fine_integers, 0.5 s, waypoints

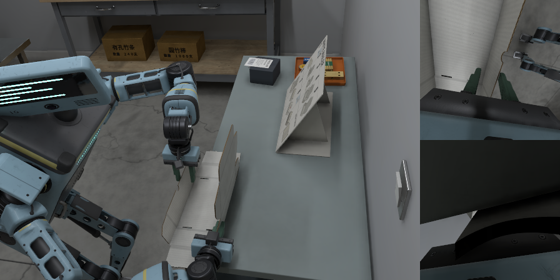R 613 -121 841, 2 98 -20, -100 2 3, 3. L 465 45 867, -1 0 -100, -100 1 1, 40. Base. Camera 854 -910 1832, -23 75 -62, 97 21 -10
61292,-12150,84147,-13214,13906,11194,254,46546,4488,86657,22066,-22208,-64,3968,0,0,0

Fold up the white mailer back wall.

61275,-12108,84124,-13247,13869,11149,0,40842,13565,89076,21277,-21393,1550,4767,12,18,6
